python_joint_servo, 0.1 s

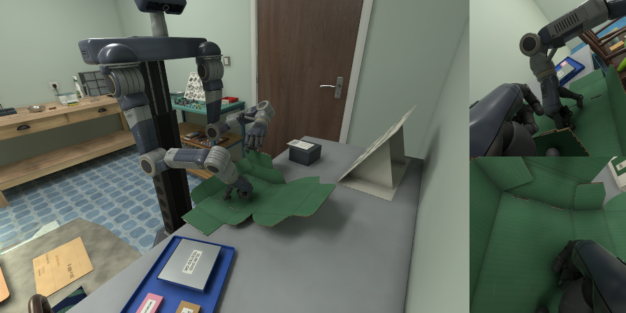R joints -3 19 -7 81 31 -90 -49, 431 -60 783, -23 -5 -97, 41 90 -14, 31, tips 16 16 107, 16 79 107, 6 44 74, -10 41 66, -21 39 60. L joints -7 5 20 106 61 -96 -69, 398 80 906, 13 -41 -90, -27 86 -44, 30, tips 16 -16 107, 16 -79 107, 6 -44 74, -10 -40 66, -22 -39 60. Torso joints 597. Base. Camera 883 -583 1305, -58 68 -44, 77 63 -5
right.servo_j([-0.052, 0.328, -0.116, 1.416, 0.547, -1.578, -0.855])
right.gripper.move(0.031)
right.move_thumb(0.016, 0.016, 0.107)
right.move_index(0.016, 0.079, 0.107)
right.move_middle(0.006, 0.044, 0.074)
right.move_ring(-0.010, 0.041, 0.066)
right.move_little(-0.021, 0.039, 0.060)
left.servo_j([-0.115, 0.094, 0.344, 1.849, 1.068, -1.677, -1.212])
left.gripper.move(0.030)
left.move_thumb(0.016, -0.016, 0.107)
left.move_index(0.016, -0.079, 0.107)
left.move_middle(0.006, -0.044, 0.074)
left.move_ring(-0.010, -0.040, 0.066)
left.move_little(-0.022, -0.039, 0.060)
torso.move(0.597)
base.move(0.000, 0.000, 0.000)

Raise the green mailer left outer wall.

right.servo_j([-0.057, 0.326, -0.123, 1.393, 0.527, -1.574, -0.848])
right.gripper.move(0.034)
right.move_thumb(0.016, 0.015, 0.107)
right.move_index(0.015, 0.087, 0.111)
right.move_middle(0.006, 0.043, 0.073)
left.servo_j([-0.064, 0.115, 0.379, 1.835, 1.082, -1.746, -1.242])
left.move_middle(0.006, -0.044, 0.075)
